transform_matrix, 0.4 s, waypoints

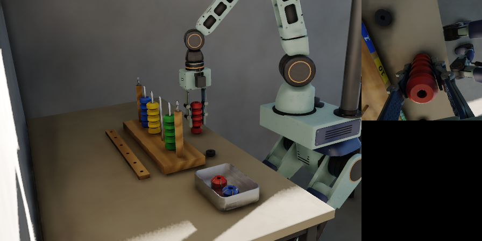R 347 -144 52, 0 0 -100, -100 1 0, 40. Base. Camera 892 929 484, -39 -86 -34, -90 43 -5
matrix: -0.012 -1.000 0.005 0.347 -1.000 0.012 0.000 -0.144 0.000 -0.005 -1.000 0.052; gripper: 0.040
base: 0.000 0.000 0.000

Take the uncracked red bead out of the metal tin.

matrix: -0.012 -1.000 0.003 0.347 -1.000 0.012 0.000 -0.144 0.000 -0.003 -1.000 0.046; gripper: 0.054
